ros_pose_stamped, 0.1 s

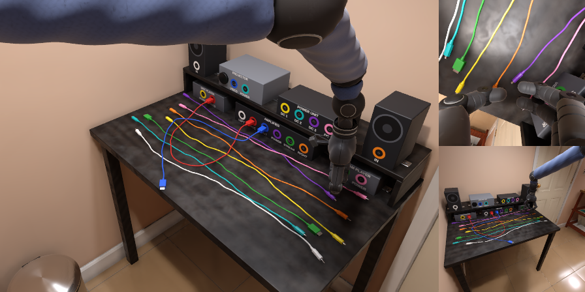R 313 -1079 65, -4 -8 -100, 88 -47 1, 18, tips 0 -21 158, 15 20 160, -15 20 160. Base. Camera -411 -650 775, 80 -10 -60, -12 -99 1
pose: {position: {x: 0.3135, y: -1.0793, z: 0.0654}, orientation: {x: 0.857, y: 0.513, z: -0.037, w: 0.026}}
gripper: {position: 0.0179}
thumb: {thumb_x: 0.0000, thumb_y: -0.0208, thumb_z: 0.1583}
index: {index_x: 0.0152, index_y: 0.0196, index_z: 0.1601}
middle: {middle_x: -0.0152, middle_y: 0.0196, middle_z: 0.1601}
base: {forward: 0.0000, left: 0.0000, turn_left: 0.000}

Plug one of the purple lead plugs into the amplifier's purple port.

pose: {position: {x: 0.3163, y: -1.0816, z: 0.0632}, orientation: {x: 0.896, y: 0.442, z: -0.035, w: 0.018}}
gripper: {position: 0.0183}
thumb: {thumb_x: 0.0000, thumb_y: -0.0212, thumb_z: 0.1588}
index: {index_x: 0.0152, index_y: 0.0199, index_z: 0.1602}
middle: {middle_x: -0.0152, middle_y: 0.0195, middle_z: 0.1602}
